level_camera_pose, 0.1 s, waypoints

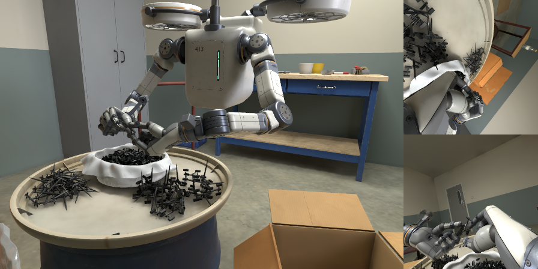R -204 172 689, 54 29 -79, -53 -61 -59, 12, tips 15 27 125, 15 66 126, 6 43 75, -10 40 66, -21 39 60. L -179 159 657, -85 -33 41, 42 -90 15, 0, tips 15 -40 124, 16 -56 126, 6 -44 68, -10 -42 60, -21 -40 55. Camera 972, 0 26 97, 100 -1 0
R449543422554529421447439441012t500500500i500500500m500500500r500500500l500500500 L455540414415467541542410515000t500500500i500500500m500500500r500500500l500500500

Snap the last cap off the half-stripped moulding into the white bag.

R449543422554529421448438441007t500507500i501494500m500500499r501500500 L455540414415468541542410516000t500497499i501504499r500500499
